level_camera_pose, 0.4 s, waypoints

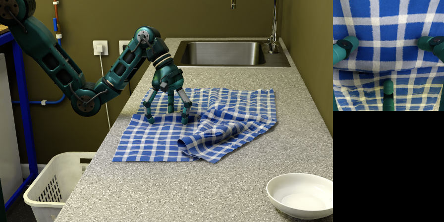R -7 507 1346, 0 100 0, -80 0 60, 95, tips 0 -56 152, 47 27 152, -48 28 152. Camera 1432, -1 34 94, 100 3 0
R498627587500600500420500560095t500500500i500500500m500500500

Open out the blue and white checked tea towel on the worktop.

R498627587500600500420500560148t500474500i535520496m469518497
